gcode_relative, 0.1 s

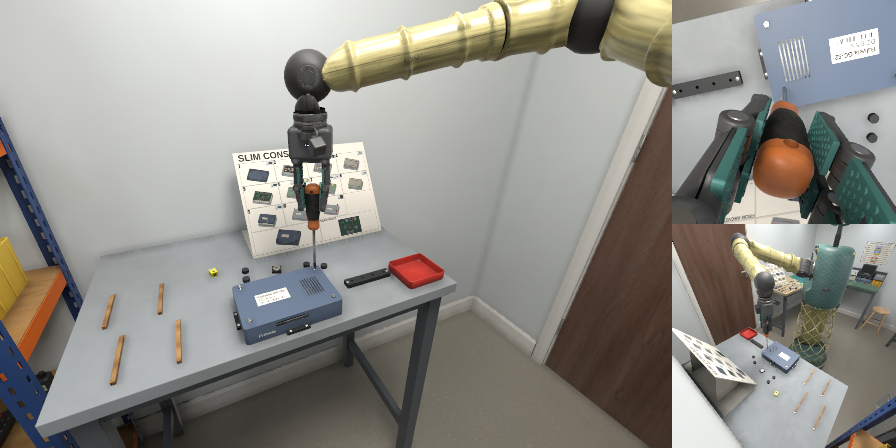R 747 -326 234, 0 -1 -100, 81 59 0, 31. Base. Camera 329 110 472, 57 -70 -44, -77 -63 1

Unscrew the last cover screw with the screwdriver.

G91 G1 X-4.6 Y3.6 Z0.4 A0.1 B0.0 C-10.6 S21.6
